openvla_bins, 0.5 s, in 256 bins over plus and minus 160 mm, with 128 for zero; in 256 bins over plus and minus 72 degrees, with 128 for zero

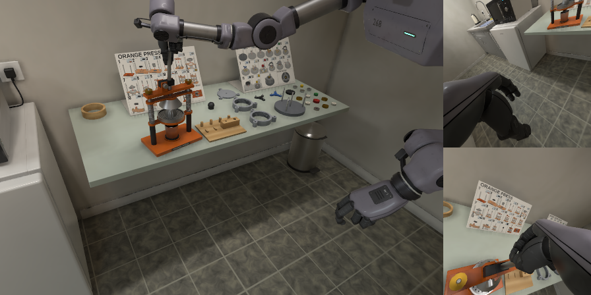R -199 -316 1016, -6 81 59, 4 -59 81, 0, tips 21 45 121, 21 55 125, 5 51 123, -12 43 56, -28 40 52. L 343 175 704, 5 70 72, 99 -10 3, 59, tips 15 -9 124, 24 -84 125, 5 -84 126, -11 -40 66, -27 -37 60. Base. Camera 1479, 6 -81 -58

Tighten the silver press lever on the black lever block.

128 128 128 128 126 127 67 124 108 133 129 137 130 128 137 130 128 126 134 129 127 132 128 128 128 128 128 128 158 128 128 128 128 128 128 128 128 128 128 128 128 128 128 128 128 128 128
